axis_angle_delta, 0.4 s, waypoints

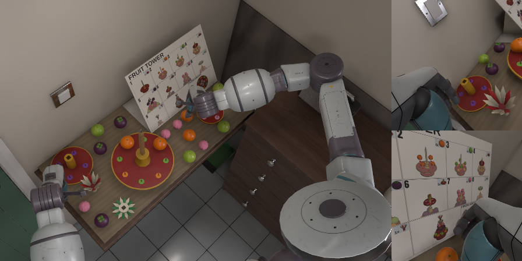R 767 -251 98, 14 13 -98, 60 -80 -2, 57, tips 21 19 153, 30 96 155, 5 96 155. L 800 361 174, 0 0 -100, -91 42 0, 56, tips 21 -20 153, 29 -96 154, 6 -96 154. Base. Camera 193 463 1577, 28 -39 -88, -70 -71 9

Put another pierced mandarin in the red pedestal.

right position: 0.2 0.8 -5.3; rotation: -0.42 0.37 0.83 0.1; gripper: 6.2; thumb: 0.0 -0.3 0.0; index: 0.0 0.3 0.0; middle: 0.0 0.3 0.0
left position: 0.0 0.0 0.0; gripper: 5.5; thumb: 0.0 0.0 0.0; middle: 0.0 0.1 0.0
base: 0.0 0.0 0.0
